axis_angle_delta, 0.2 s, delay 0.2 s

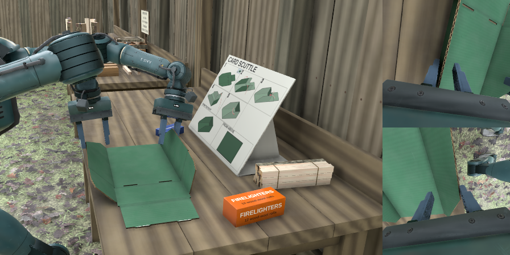R 329 104 70, 8 1 -100, -98 -19 -8, 54. L 535 135 54, -19 -39 -90, -94 -18 27, 29. Base. Camera 465 -937 474, 12 94 -33, 99 -12 3

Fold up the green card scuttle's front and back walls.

right position: 2.5 0.5 0.6; rotation: 0.18 -0.98 0.00 4.6; gripper: 4.6
left position: -0.5 -1.0 -1.3; rotation: -0.60 -0.79 0.14 14.0; gripper: 0.7
base: 0.0 0.0 0.0
